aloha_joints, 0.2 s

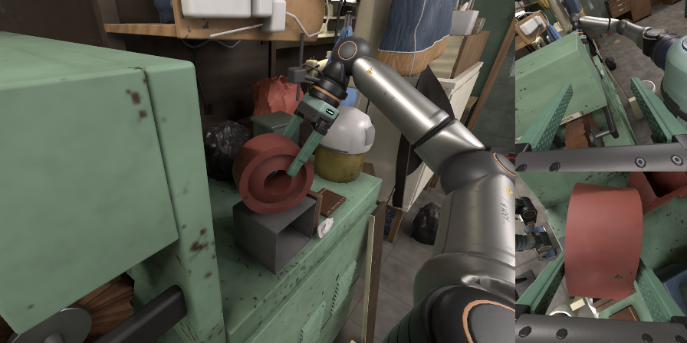R joints 100 86 -68 83 -66 104 -51, 390 -462 236, 27 43 -86, 85 -52 1, 80. L joints 77 37 -8 109 -52 89 -21, 295 113 451, -8 -96 -27, -94 16 -29, 80. Torso joints 347. Camera 101 -66 490, 59 -63 -50, -73 -68 0
[1.350, 0.642, -0.142, 1.894, -0.910, 1.547, -0.367, 1.00, 1.745, 1.501, -1.195, 1.453, -1.152, 1.816, -0.897, 1.00, 0.347]

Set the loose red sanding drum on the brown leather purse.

[1.350, 0.642, -0.142, 1.895, -0.910, 1.546, -0.366, 1.00, 1.731, 1.453, -1.208, 1.517, -1.223, 1.814, -0.824, 1.00, 0.347]
